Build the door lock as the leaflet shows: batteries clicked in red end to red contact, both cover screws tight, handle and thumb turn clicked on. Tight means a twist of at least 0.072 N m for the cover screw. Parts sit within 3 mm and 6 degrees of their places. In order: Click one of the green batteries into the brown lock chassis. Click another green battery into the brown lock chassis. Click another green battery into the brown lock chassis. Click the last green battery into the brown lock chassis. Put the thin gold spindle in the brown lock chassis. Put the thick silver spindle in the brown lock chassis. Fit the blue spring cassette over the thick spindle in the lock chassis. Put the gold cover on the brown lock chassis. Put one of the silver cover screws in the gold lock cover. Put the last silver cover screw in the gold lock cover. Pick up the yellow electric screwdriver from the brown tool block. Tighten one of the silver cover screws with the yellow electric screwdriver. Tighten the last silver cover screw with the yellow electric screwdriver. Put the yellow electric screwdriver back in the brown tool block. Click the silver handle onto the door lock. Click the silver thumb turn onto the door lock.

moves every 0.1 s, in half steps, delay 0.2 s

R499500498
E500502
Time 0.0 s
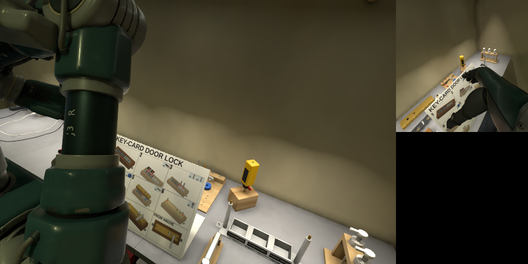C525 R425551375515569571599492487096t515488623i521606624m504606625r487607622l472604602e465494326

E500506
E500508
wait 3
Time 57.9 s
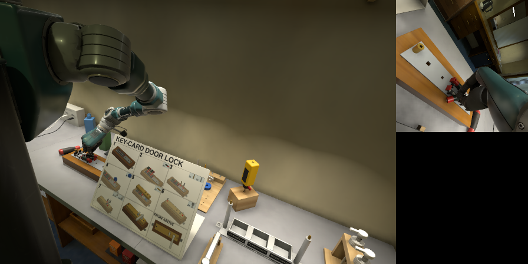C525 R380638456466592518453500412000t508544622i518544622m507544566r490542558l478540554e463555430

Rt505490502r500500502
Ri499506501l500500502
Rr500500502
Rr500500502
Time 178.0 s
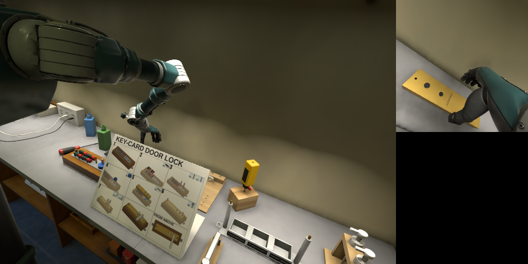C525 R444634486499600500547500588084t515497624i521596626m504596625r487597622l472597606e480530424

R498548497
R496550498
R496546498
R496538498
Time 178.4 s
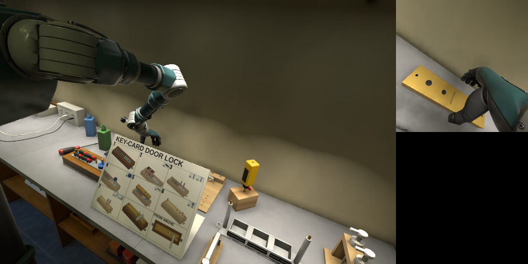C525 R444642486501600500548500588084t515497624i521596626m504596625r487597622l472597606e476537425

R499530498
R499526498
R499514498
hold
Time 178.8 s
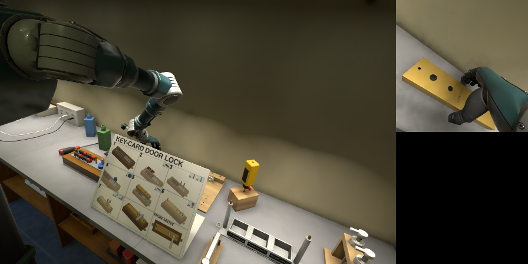C525 R444650486500600500548500588084t515497624i521596626m504596625r487597622l472597606e474541424

hold
Rt500504500i500498500m500497500r500497500l500498501
Rt500506500i500496500m500495500r500495500l500496502
Rt500506500i500496500m500495500r500495500l500496502
Rt500506500i500496500m500495500r500495500l500496502
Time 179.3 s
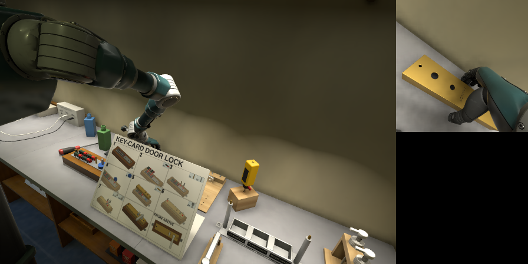C525 R444652486500600500548500588080t515500624i521595626m504595625r487596621l472596607e473543424

Rt500506500i500496500m500495500r500495500l501495501
Rt500506500i500496500m500495500r500495500l501495501
Rt500505500i500496500m500495500r500495500l500494500
Rt500505500i500496500m500495500r500495500l500494500
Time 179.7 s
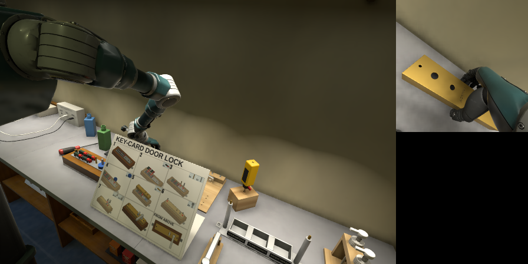C525 R444652486500600500548500588065t515508624i521589626m504587625r488588621l473588609e473543424

Rt500505500i500496500m500495500r500495500l500495500
Rt500499500i500496500m500495500r500495500l500494500
Ri500496500m499500500r500495500l500494500
Ri500496500m500501500r500501500l500495500
Ri500495500r500502500l500501500
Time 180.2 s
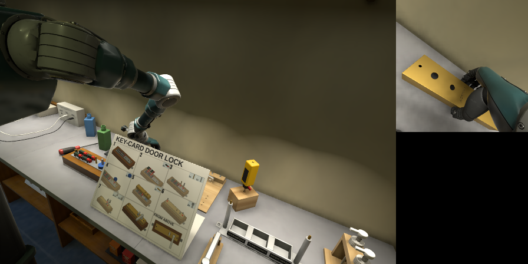C525 R444652486500600500548500588058t515509624i521583626m504582625r488582622l473580609e473543424

Ri500499500
Rt500511500i500496500m500497500r500499500l500500501
R496496498t501521498i500491499m500494499r500498500l500498500
R499476498t501528496i500486498m500492499r500497500l500499500
R497452499501502502500i500485498r500496500
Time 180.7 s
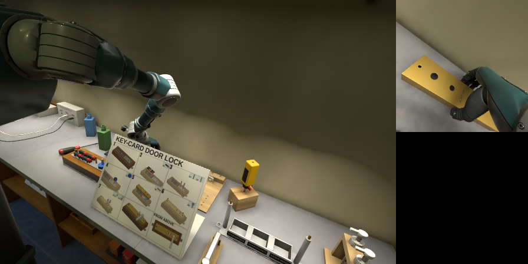C525 R444651486500600500548500588058t515509624i521581626m504583625r487583622l473580609e473543424

R482430497t501527495i500483497m500491498l500499500
R462416493
R451408491
R445406488i499484498l500499500
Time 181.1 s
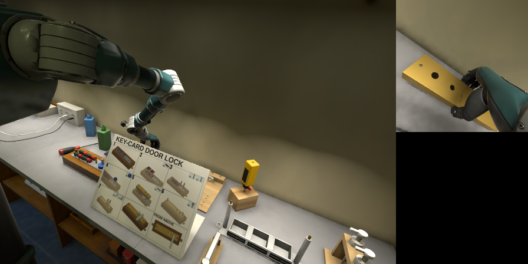C525 R442641485500600501549500587054t515512624i521581625m504581625r487582622l473578609e477534425

R441408486
R437410483
R427420475e477458520
R419432466e465468523
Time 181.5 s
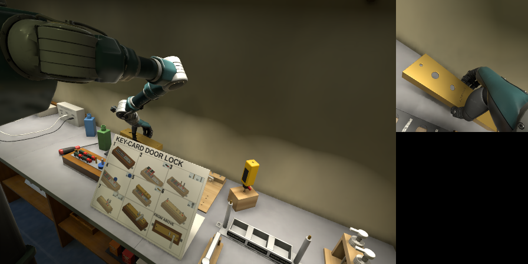C525 R432623483500600501549500587054t516512624i521581625m504581625r487581622l473578609e478526427

R413450456e462480522
R410466448e451492524
R408482442500502500500
R410492441500506500500
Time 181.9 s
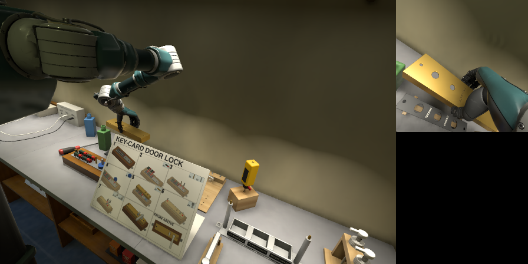C525 R413608475500600500549500587054t516512624i521581625m504581625r487581622l473577609e468518433

R413502439498514501500
R421502444500522500500
R441504457500530500500
R464506471500536500500
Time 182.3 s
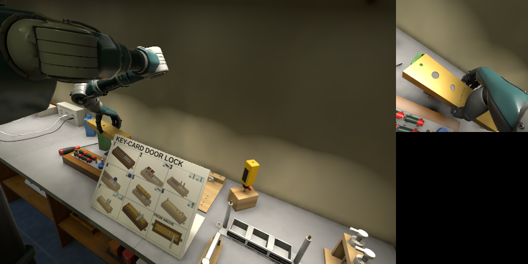C525 R395607462500600500555500583054t516512624i521581625m504581625r487581622l473577609e453524437

R482506483500538500500
R491506489500536500500
R494506490500536500500
R495506489500536500500
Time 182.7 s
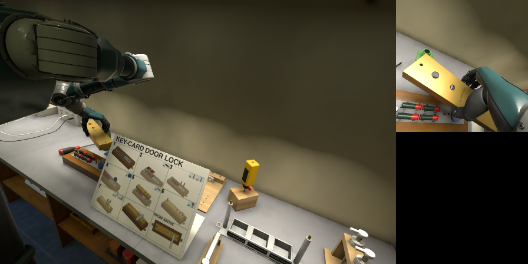C525 R388608457500600500573500568054t516512624i521581625m504581625r487581622l473577609e445529438

R494506490500536500500e487550487
R494506490500538500500t499527495r501496499l500499500e491558482
R495508489500538500500e490558480
R494506490501536502500e486548483
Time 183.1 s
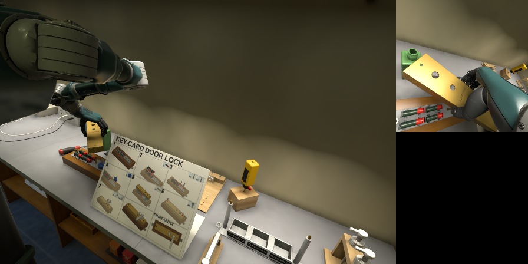C525 R387610455500600500589500546054t516512624i521581625m504581625r487581622l473577609e441537436

R494506490500536500500e481530489
R494504490502538499500e479508497
R494506490502538499500e481498500
R495506492501534502500e485498503
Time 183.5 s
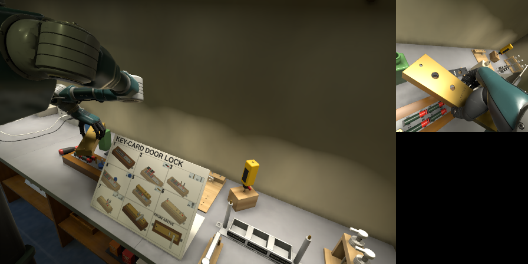C525 R386612454499600500598501519054t515512624i521581625m504581625r488581621l473577609e438547432

R497502495500520500500e493498500
R500498496500506500500
hold
R499498498
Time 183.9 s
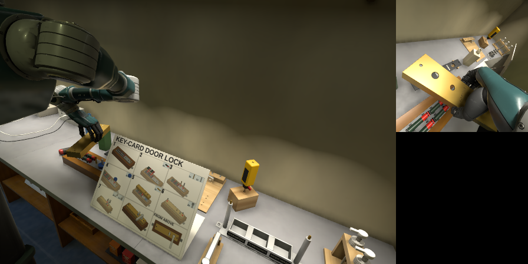C525 R385613452500600501600500495054t515512624i521581625m504581625r488581621l473577609e435547432

R499498498500502500500
R497500495500516500500
R495504492500530500500e490504499
R494506490500536500500e490502499
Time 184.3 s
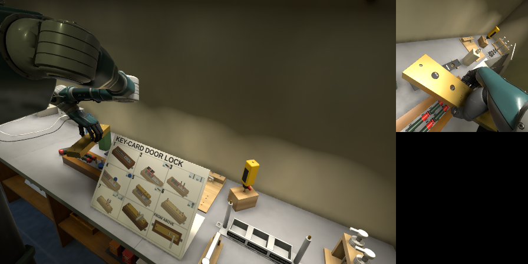C525 R385613452499600501600501494054t515512624i521581625m504581625r488581621l473577609e435547432

R495504492501536502500e492506498
R495504489499538503500e492512495
R495506489498538501500e496512493
R496506491500536500500e496512493
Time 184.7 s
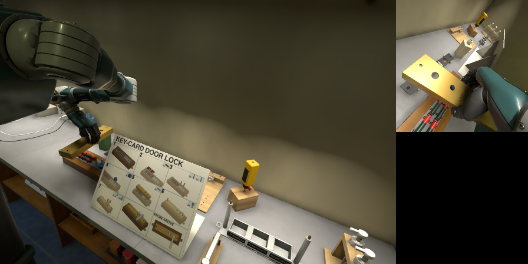C525 R384615451499600501595501470054t515512624i521581625m504581625r488581621l473577609e433549432

R496506491500536500500e498512494
R495506489500536500500e500500500
R494506490500538500500e501496502
R495504492501538502500
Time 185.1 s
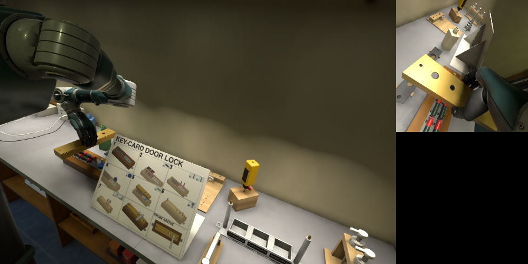C525 R383616449499600500583501444054t515512624i521581625m504581625r488581621l473577609e432552430

R496504491501536502500t501527495m501492499r499497500l500499500
R495506489500536500500e507500500
R494506490500536500500e507494503
R495506492501538502500e512502500
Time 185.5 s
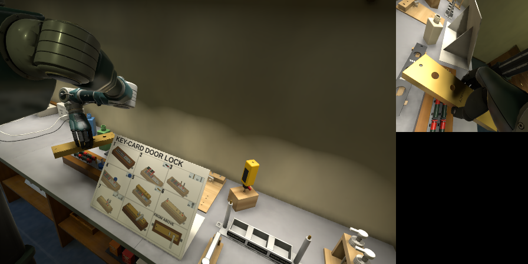C525 R382618447498600501564502423054t515512624i521581625m504581625r488581621l473577609e434553430

R494506490499538503500
R495506489498536501500
R495504489500536500500
R494506490500536500500
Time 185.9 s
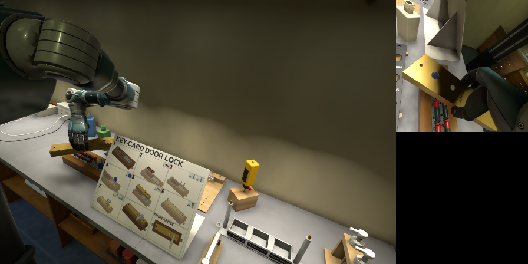C525 R381620446498600501540502408054t515512624i521581625m504581626r487582622l473576609e436553429

R494506490499536503500
R495506489501538502500
R495506489500538500500
R494506490500536500500
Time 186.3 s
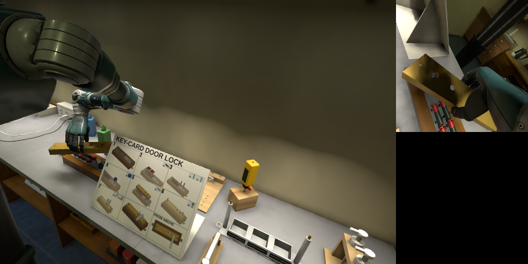C525 R380621444498600501513501401054t515512624i521581625m504581626r487582622l473576609e440557427

R495506492500536500500
R494506490498536501500
R494504490499536503500
R494504490501534502500
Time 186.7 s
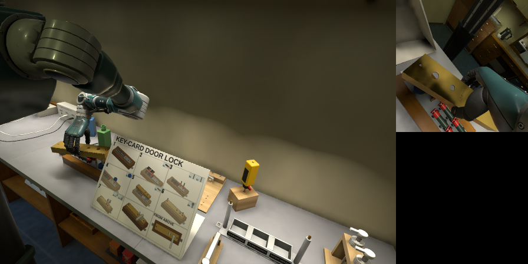C525 R379623442499600501485501401054t515512624i521581625m504581626r487582622l473576609e445560424

R496504491500528500500
R496502493500522500500
R497502495500516500500
R496500498501508502500
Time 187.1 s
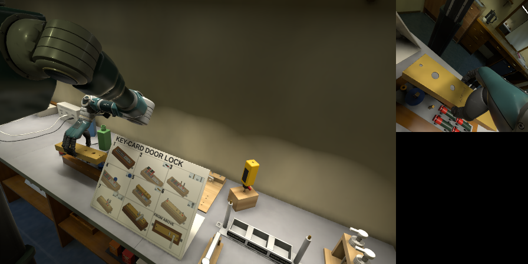C525 R378624440498600501461500408054t515512624i521581625m504581626r487582622l473576609e451563421

hold
R499498498
hold
R500498500
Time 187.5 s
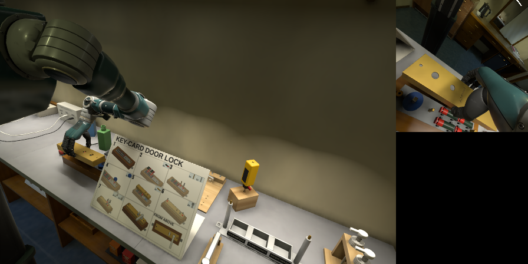C525 R378625440497600501454500411054t515512624i521581625m504581626r487582622l473576609e453564419

R506498513
R516498528501500502500
R522498538502498503500
R523500540502498503500
R516506528
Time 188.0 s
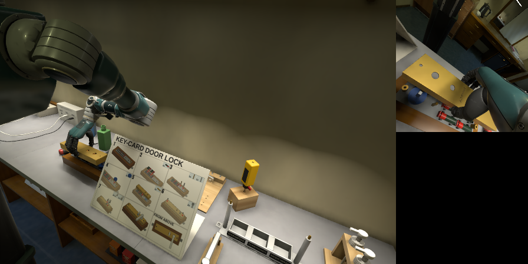C525 R380625445497600502454500411054t515512624i521581625m504582626r487582622l473576609e453563420

R509512513501500502500
R502510503
hold
hold
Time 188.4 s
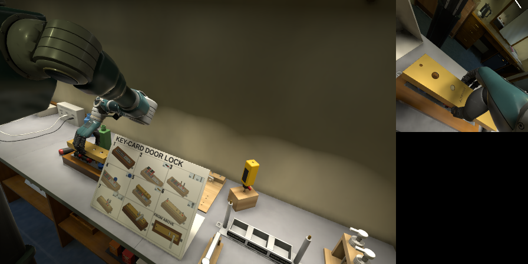C525 R383627450494600502454499411054t515512624i521581625m504581626r487582622l473576609e453562421

hold
R496500498
R496504498
R496508498501498502500
R499510498
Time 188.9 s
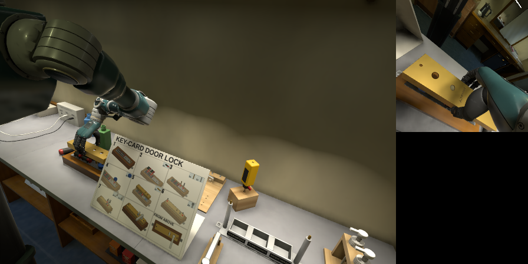C525 R383628450495600502454500411054t515512624i521581625m504581626r487582622l473576609e452562421

R499510498500500500500
R498508497t502527495m499492499r501496500
R496508498
R499508498
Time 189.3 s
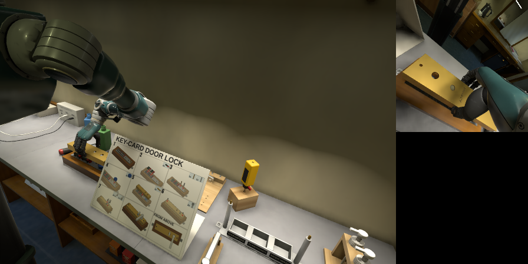C525 R383630450494600502455499411054t515512624i521581625m504581626r487582622l473576609e452563420

R499508498
R499508498
R496508498
R497510499
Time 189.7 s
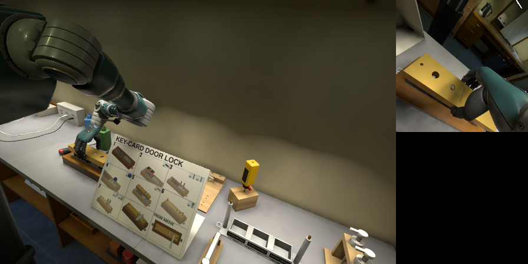C525 R383633450494600502455499411054t516512625i521581625m503581626r487581622l473576609e451564420

R499510498
R499508498
R498508497t500527495m501492498
R498508497
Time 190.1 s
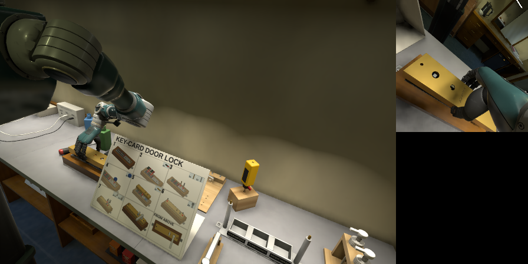C525 R383635450494600502455499411054t516512625i521581625m503581626r487581622l473576609e450565420

R499508498
R499508498
R498510497
R498510497
